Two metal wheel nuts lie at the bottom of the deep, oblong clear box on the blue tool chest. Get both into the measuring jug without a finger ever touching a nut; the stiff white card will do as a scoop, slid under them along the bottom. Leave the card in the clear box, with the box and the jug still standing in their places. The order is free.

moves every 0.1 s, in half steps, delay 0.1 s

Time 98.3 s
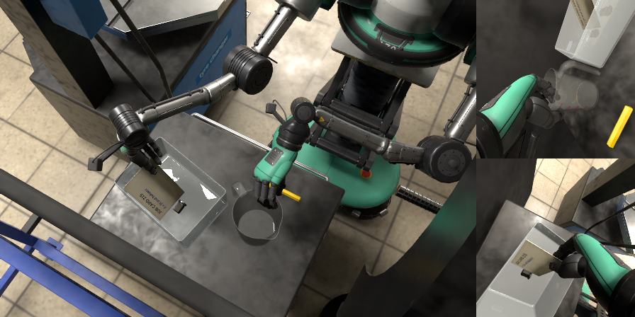C566 R438730346538586467435551557000t515543624i519552625m505553625r489544618l473551609e500702398 L514731330517586452583514554020t516469623i521435625m504434625r488432622l472430609e607708341

Rr500501501 Lt499503501i500501500m500502500r500503500l500503500
Lt499501501i500503500m500504500r500505500l500505500
Lt500497500i500505500m500505500r500505500l500505500
Lt500496500m500505500r500505500l500505500
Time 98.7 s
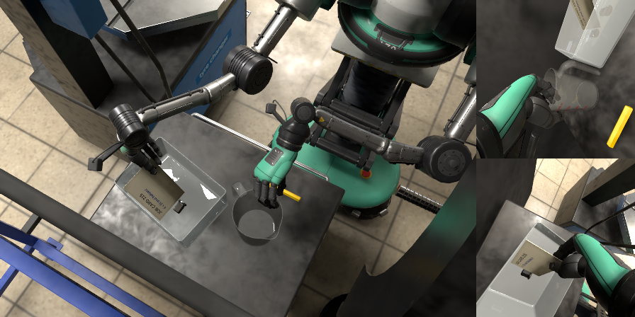C566 R438730346538586467435551557000t515543624i519552625m505553625r489545619l473551609e500702398 L514731330517586452583514554017t515469624i521438625m504437625r488436622l472434609e607708341

Lt500497500i500504500m500505500r500505500l500505500
Lt500497500i500505500m500505500r500505500l500505500
Lt500497500m500505500r500505500l500505500
Lt500497500i500499500m500505500r500505500l500505500
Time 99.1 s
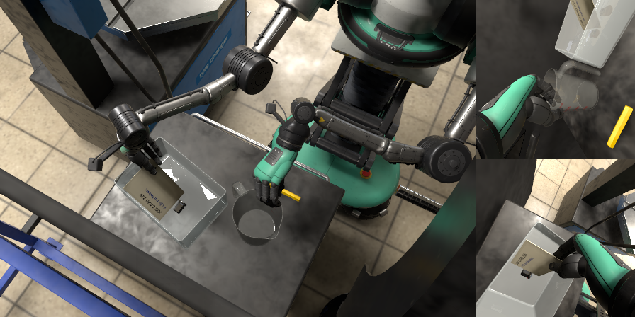C566 R438730346538586467435551557000t515543624i519552625m505553625r489545619l473551609e500702398 L514731330517586452583514554009t515466624i521442626m504443625r488442622l472440609e607708341

Rr500499499 Lt500497500i500498500m500505500r500505500l500505500
Lt500496500m500505500r500505500l500505500
Lt500496500r500504500
Lt500498500m500501500r500501500
